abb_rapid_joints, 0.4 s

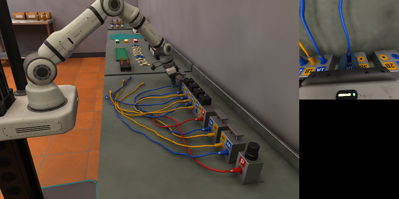R joints -19 48 86 -15 30 34, 713 189 895, 32 -3 -95, 7 100 -1, 13. Torso joints 527. Base. Camera 303 -938 1377, 20 88 -44, 98 -22 1
MoveAbsJ [-18.5,48.1,85.9,-15.0,29.7,34.3], vmax, fine, tool0;
g_MoveTo 13.0;
Set_torso [526.7];
Set_base [0.0,0.0,0.0];

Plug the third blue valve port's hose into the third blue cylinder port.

MoveAbsJ [-17.7,50.6,81.0,-14.0,31.1,32.3], vmax, fine, tool0;
g_MoveTo 0.0;
